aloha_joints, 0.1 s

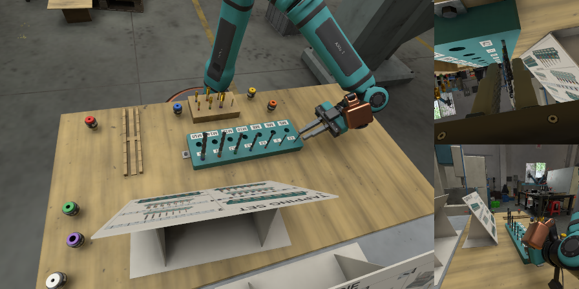R joints -29 0 119 -46 100 133, 521 78 71, -7 -86 -50, 100 -9 0, 15. Camera 751 -438 627, -46 33 -83, 45 89 11
[-0.515, -0.002, 2.083, -0.810, 1.750, 2.323, 0.14]

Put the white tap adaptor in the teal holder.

[-0.519, -0.043, 1.994, -0.829, 1.843, 2.228, 0.43]
